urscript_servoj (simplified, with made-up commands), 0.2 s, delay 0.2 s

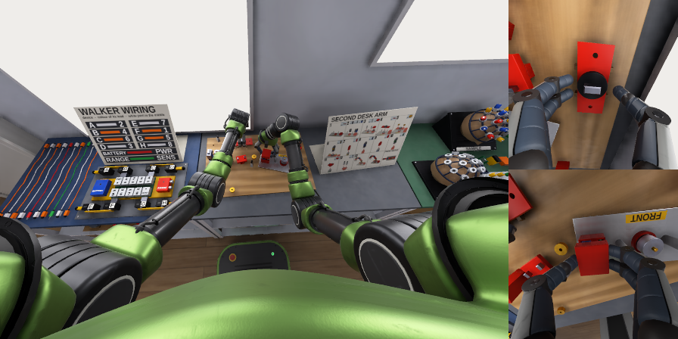R joints -5 19 93 36 -93 121, 595 -110 804, 0 -1 -100, -31 -95 0, 37, tips 0 -28 145, 12 27 146, -12 27 146. L joints -20 38 57 -15 -57 -156, 721 14 768, 0 0 -100, 100 1 0, 58, tips 0 38 146, 12 -37 147, -12 -37 147. Torso joints 534. Base. Camera 100 -6 1522, 49 -4 -87, -8 -100 0
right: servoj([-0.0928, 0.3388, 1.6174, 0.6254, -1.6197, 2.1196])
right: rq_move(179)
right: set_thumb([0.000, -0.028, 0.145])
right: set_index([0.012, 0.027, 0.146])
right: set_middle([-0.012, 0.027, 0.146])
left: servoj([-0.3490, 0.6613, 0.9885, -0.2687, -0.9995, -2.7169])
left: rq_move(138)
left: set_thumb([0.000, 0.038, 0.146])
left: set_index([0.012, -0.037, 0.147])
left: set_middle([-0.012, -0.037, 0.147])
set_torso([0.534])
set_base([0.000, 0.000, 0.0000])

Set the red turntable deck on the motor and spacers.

right: servoj([-0.0934, 0.3349, 1.6057, 0.6253, -1.6069, 2.1109])
right: rq_move(209)
right: set_thumb([0.000, 0.004, 0.133])
right: set_index([0.012, -0.002, 0.135])
right: set_middle([-0.012, -0.001, 0.135])
left: servoj([-0.3498, 0.6626, 0.9396, -0.2785, -0.9520, -2.6999])
left: set_index([0.012, -0.036, 0.147])
set_base([0.000, 0.000, -0.0001])
